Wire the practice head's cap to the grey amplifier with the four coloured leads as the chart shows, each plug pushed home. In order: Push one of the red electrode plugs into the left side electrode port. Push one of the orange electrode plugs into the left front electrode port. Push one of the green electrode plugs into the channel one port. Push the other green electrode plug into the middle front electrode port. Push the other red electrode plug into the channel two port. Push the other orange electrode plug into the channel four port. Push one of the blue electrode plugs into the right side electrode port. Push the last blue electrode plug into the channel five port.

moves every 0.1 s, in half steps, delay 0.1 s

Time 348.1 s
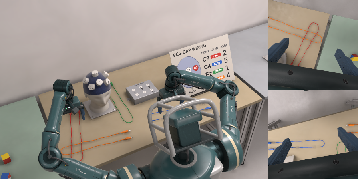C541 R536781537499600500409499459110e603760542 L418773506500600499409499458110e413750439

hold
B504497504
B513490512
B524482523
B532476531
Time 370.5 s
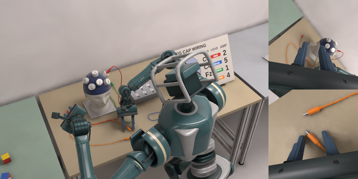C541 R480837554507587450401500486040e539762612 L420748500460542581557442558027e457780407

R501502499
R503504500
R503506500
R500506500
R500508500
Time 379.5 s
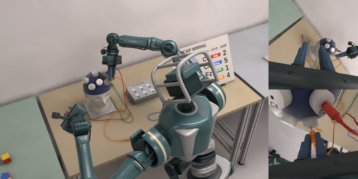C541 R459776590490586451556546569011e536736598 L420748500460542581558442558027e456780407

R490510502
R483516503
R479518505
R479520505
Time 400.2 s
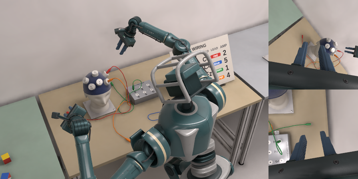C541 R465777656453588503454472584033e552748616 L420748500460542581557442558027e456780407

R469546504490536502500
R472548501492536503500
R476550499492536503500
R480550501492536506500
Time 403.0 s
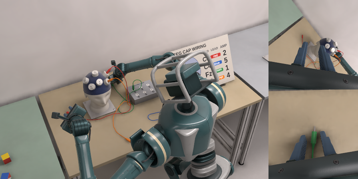C541 R451836655462582542575500566033e539765612 L420748500460542581557442558027e456780407

hold
R501502501
R500504503
R501506501
R500506500
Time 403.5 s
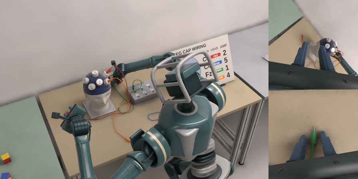C541 R451836655462582542575500566033e539766612 L420748500460542581557442558027e456780407

R500508500
R500508500
R500500500
hold
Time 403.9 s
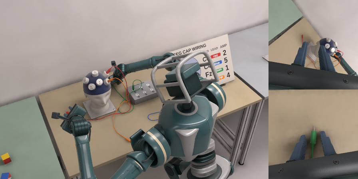C541 R451836655462582543575500566033e539766612 L420748500460542581557442558027e456780407

hold
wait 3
R500502500
R500502500500500500467
hold
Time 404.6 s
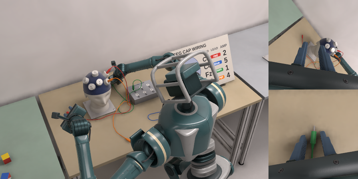C541 R451836655462582542575500566033e539766612 L420748500460542581557442558027e456780407

Re500508503
R499502499500500500500
hold
hold
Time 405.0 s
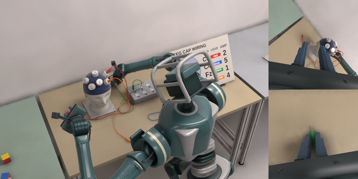C541 R451836655462582543575500566011e540767613 L420748500460542581557442558027e456780407

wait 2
R500456500
R500410500
R501382501
R504386501497502503500
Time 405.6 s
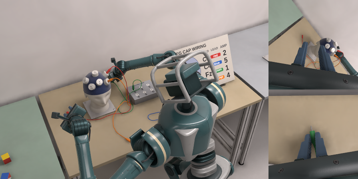C541 R451828655462582543575500566011e541762613 L420748500460542581557442558027e456780407

R506388503488504510500
R507388501477506519500
R507388501472508524500
R507386501472508524500
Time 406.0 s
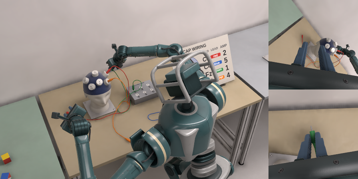C541 R452804655457583537576511564011e548752615 L420748500460542581557442558027e456780407

R507386498472508521500
R507386496472508518500
R508388491474506516500
R508390486474504514500
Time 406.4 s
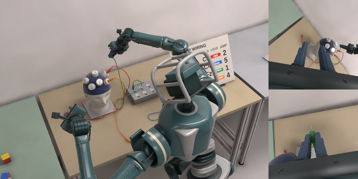C541 R454779655446581523576536554011e553747615 L420748500460542581557442558027e456780407

R511388477472504512500
R512394467473504508500
R514400453473504505500
R516410436473502502500
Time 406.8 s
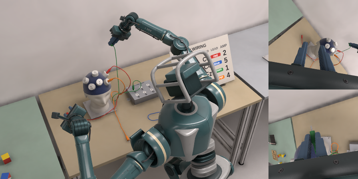C541 R457756650439579509573552543011e551740612 L420748500460542581557442558027e456780407

R520436414474502498500
R521462399474502495500e538468500
R516486389473504491500
R509500385473502488500
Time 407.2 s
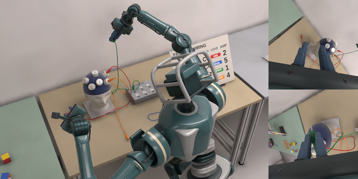C541 R460741633439579495574559531011e555733609 L420748500460542581557442558027e456780407

R499512384474502484500
R490516384474502481500
R482522385477502478500
R475526389477504475500
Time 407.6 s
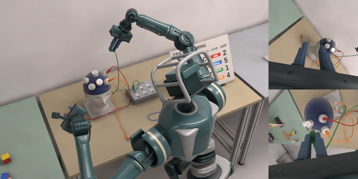C541 R460743608447583480581556518011e556730608 L420748500460542581557442558027e456780407

R468532394476504472500
R464536401476504472500
R460548419479506472500
R461558442482506475500
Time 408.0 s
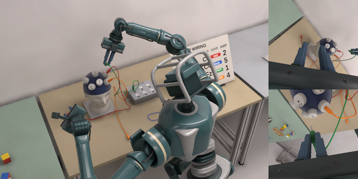C541 R454749585463587467591541508011e543731600 L420748500460542581557442558027e456780407

R470562480485504481500
R479554513491502489500
R491532522
hold
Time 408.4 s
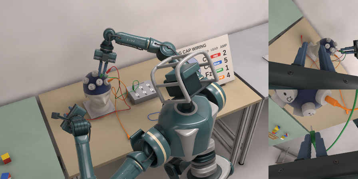C541 R447761580475587458596528501011e532738594 L420748500460542581557442558027e456780407

R500500500501500499500
hold
hold
hold
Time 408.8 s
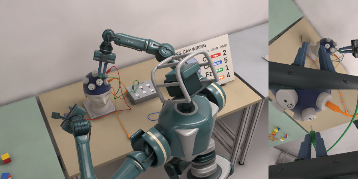C541 R447763581475588458596527501011e531739594 L420748500460542581557442558027e456780407

hold
R497510497
R494518495
R494520497
R496516502
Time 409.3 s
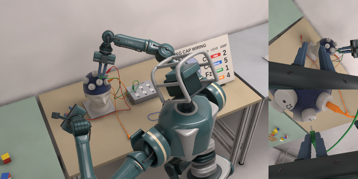C541 R446765580476588458596527501011e530739594 L420748500460542581557442558027e456780407

R497510503
hold
hold
hold
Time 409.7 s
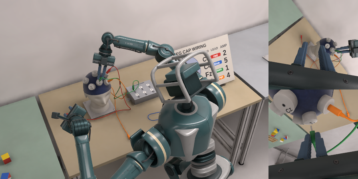C541 R446767581475588458596527501011e530740595 L420748500460542581557442558027e456780407

R499506501
R497510503
R497512506
R496510507
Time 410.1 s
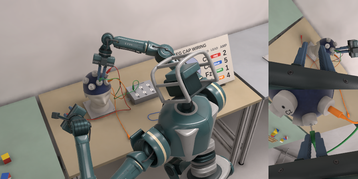C541 R445768581476588458596527501011e530741595 L420748500460542581557442558027e456780407

R496510507
R497510506
hold
hold
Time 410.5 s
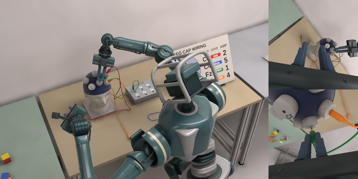C541 R445770582476587458596527501011e530742595 L420748500460542581557442558027e456780407

hold
R496512507
R493520513
R492524514
R491526516
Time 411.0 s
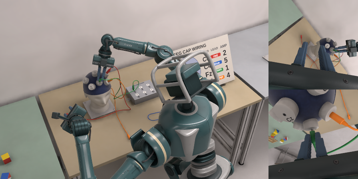C541 R445771583475587457596528501011e529743595 L420748500460542581558442558027e457780407

hold
R495518511
hold
hold
R496512507
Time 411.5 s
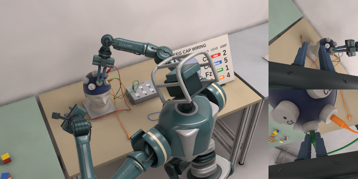C541 R444772583475587457596528502011e529744595 L420748500460542581558442558027e457780407

R499504501
R500500500
R500498500
hold
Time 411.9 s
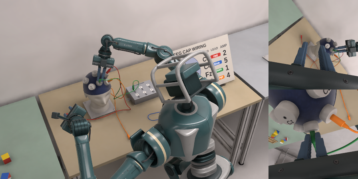C541 R444772583476587458596527501011e529743595 L420748500460542581557442558027e456780407

R500498500
hold
hold
R501498499500500500516
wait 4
R500498500
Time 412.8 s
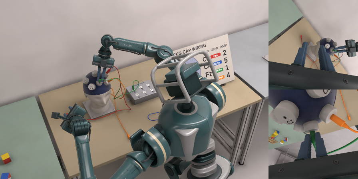C541 R444772583476588458596527501013e529743595 L420748500460542581557442558027e456780407

hold
hold
hold
hold
R513458498
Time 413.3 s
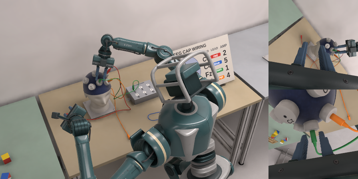C541 R444771583476588458596527501027e529743595 L420748500460542581557442558027e456780407

R525414496
R532390495503500503500
R532398495506496505500
R546410507513490512500
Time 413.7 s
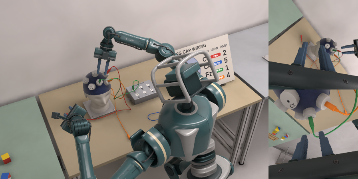C541 R449757582475588459596528501027e531737592 L420748500460542581557442558027e456780407

R563426521518484519500
R582450541522482523500e607458561
R591476549523482522500e620472565
R594492552525480520500e621490564
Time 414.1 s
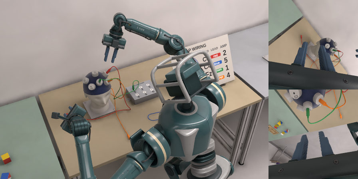C541 R461741586467589467591539515027e545727598 L420748500460542581557442558027e456780407

R592498553526480519500
R592502553525480518500
R592506553525480518500
R591516555525478518500
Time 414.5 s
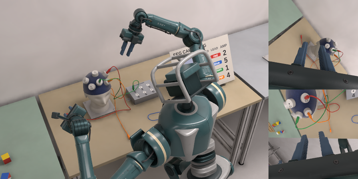C541 R481740598458588479581547535027e570727610 L420748500460542581558442558027e456780407

R588524555526478516500
R589524551526478516500
R592520548526480516500
R596514546526480516500e602550502
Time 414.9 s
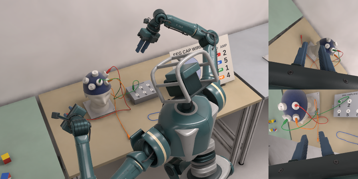C541 R501744609449585488567548556027e593736617 L420748500460542581557442558027e456780407

R598512545527478515500
R598510545527478515500
R596508543527480515500
R599508543526480513500
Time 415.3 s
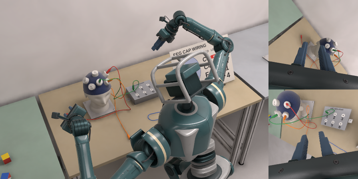C541 R521747618440580497552542575027e614748617 L420748500460542581557442558027e456780407

R598508542526480513500
R598508545529480513500
R592508542527482512500
R557506526516488507500
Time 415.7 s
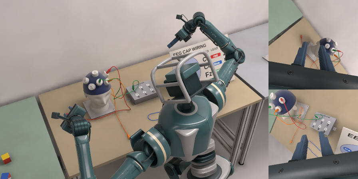C541 R545749629431572504534528590027e633765610 L420748500460542581558442558027e456780407

hold
hold
hold
R500500500 B500500499
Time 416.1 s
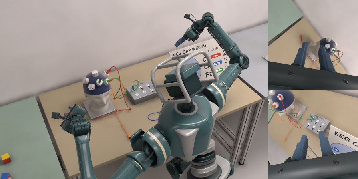C541 R550750631429570505530524592027e634767609 L420748500460542581557442558027e456780407

B496496492
B489489480
B480481465
B473475453
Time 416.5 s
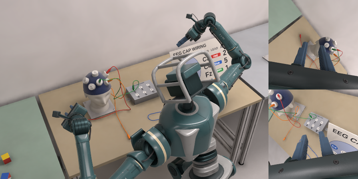C541 R558750631430571508534524591027e646767605 L424748505464542583560442556027e457780413

B469471444
B467469440
B467469440
B469472446
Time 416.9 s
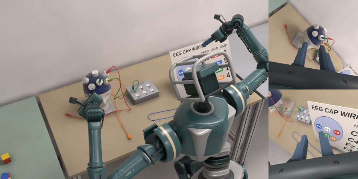C541 R593750629431571517547524585027e672767592 L442748523476542587567442547027e461780425

B474477454
B481483466
B490490481
hold
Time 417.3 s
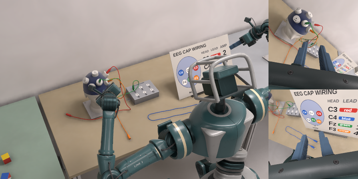C541 R626750621434570527558525578027e699767574 L462748538488542590573443537027e467780438

hold
hold
hold
hold
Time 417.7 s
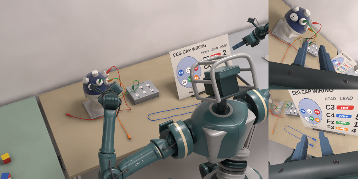C541 R628750620435571527559524577027e701767572 L463748539489542590573442536027e467780439

hold
hold
L469530519493508506511
L439560538486514511500
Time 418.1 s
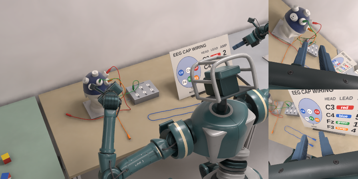C541 R628750620435571527559524577027e701767572 L462748539489543590574443536028e467780439

L425578550483516514500
L427576546482516516500
L428576544484516517500
L425578545484514517500
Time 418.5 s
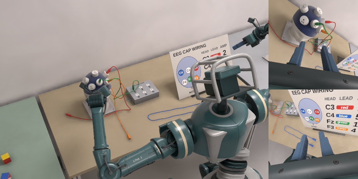C541 R628750620435571528559524577027e701767572 L445766550495554584584457532038e465776442

L425578545486510516500
L426578543486506516500
L424580543488504517500
L424580543488500517500
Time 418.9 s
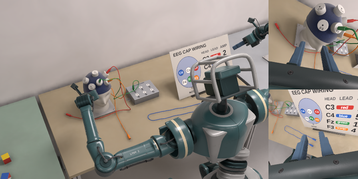C541 R628750620435571528559524577027e701767572 L431781558495561579590468531038e462772448

L425580541488496517500
L425580541488492517500
L424580543489488515500e486478560
L424580543489486515500
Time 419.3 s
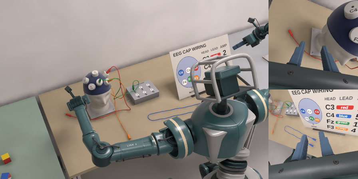C541 R628750620435571528559524577027e701767572 L415798566485567573592482535038e458769458

L423574544492482514500
L424578547492480514500
L430570554490478513500
L440562556491478511500
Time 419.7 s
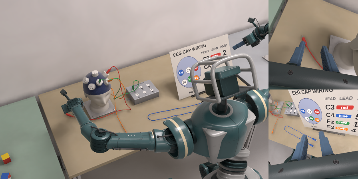C541 R628750620435571528559524577027e701767572 L399815576470570565588493547038e456766474

L464562541494482508500
L486562518496488505500
L497540503
L500514500499496502500
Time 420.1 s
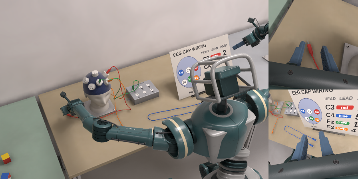C541 R628750620435571528559524577027e701767572 L393827582460571558582500557038e456768490

hold
L501498503500500500500
hold
hold
